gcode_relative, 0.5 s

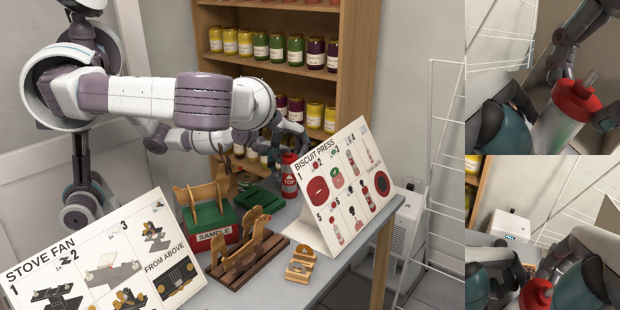R 655 -119 161, 0 0 -100, 97 26 0, 52, tips 22 20 153, 34 92 154, 9 92 154. L 651 -110 67, -1 -84 -54, -100 1 0, 26, tips 21 -28 153, 22 -93 155, 9 -56 79. Base. Camera 333 -1319 840, 9 88 -47, 99 -15 -8

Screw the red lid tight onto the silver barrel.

T1 G91 G1 X0.3 Y-0.4 Z-0.6 A-0.1 B0.0 C-15.7 S36.3
T1 M100 (thumb) 2.1 12.2 -3.1
T1 M100 (index) -0.6 -6.1 -2.0
T1 M100 (middle) -0.9 -5.0 -1.4
T2 G91 G1 X0.0 Y0.0 Z0.0 A0.0 B0.0 C0.0 S10.7
